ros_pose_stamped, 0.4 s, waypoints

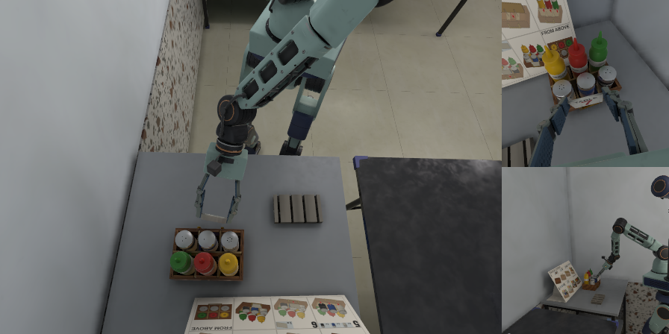R 607 41 146, 65 8 -76, 27 -95 14, 69. Base. Camera 759 194 872, -39 -16 -91, -43 90 3
pose: {position: {x: 0.6075, y: 0.0406, z: 0.1465}, orientation: {x: 0.925, y: 0.154, z: 0.348, w: 0.016}}
gripper: {position: 0.0686}
base: {forward: 0.0000, left: 0.0000, turn_left: 0.000}

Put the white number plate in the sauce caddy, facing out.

pose: {position: {x: 0.6166, y: 0.0271, z: 0.1356}, orientation: {x: 0.913, y: 0.210, z: 0.349, w: -0.003}}
gripper: {position: 0.0590}
base: {forward: -0.0002, left: -0.0001, turn_left: 0.000}
